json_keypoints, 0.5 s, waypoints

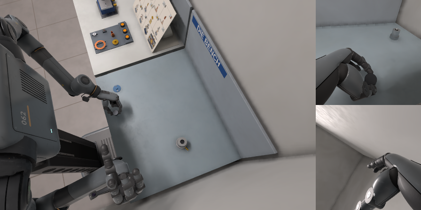R 302 -243 1372, 10 70 70, 26 -70 67, 96, tips 17 -13 122, 29 106 123, 6 107 125, -18 107 121. L 266 67 860, -8 -61 -79, -99 0 10, 13, tips 16 -26 123, 25 -66 125, 6 -44 65, -13 -41 58. Camera 402 -292 1772, 9 32 -94, 94 -35 -3
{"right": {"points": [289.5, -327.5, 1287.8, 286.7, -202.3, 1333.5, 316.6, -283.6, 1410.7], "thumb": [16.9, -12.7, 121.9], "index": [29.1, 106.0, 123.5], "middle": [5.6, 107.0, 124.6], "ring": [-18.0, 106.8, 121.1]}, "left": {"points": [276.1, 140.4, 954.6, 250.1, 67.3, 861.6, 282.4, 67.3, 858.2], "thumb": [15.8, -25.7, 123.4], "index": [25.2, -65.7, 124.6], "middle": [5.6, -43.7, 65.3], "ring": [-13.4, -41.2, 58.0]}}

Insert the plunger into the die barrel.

{"right": {"points": [290.5, -328.1, 1287.3, 287.8, -202.9, 1333.1, 317.7, -284.2, 1410.2]}, "left": {"points": [367.5, 67.6, 988.2, 347.4, -5.5, 894.6, 367.2, -5.5, 892.5], "thumb": [17.8, -35.1, 121.6], "index": [24.3, -56.3, 121.7], "middle": [5.6, -44.7, 63.5], "ring": [-13.3, -41.7, 57.5]}}
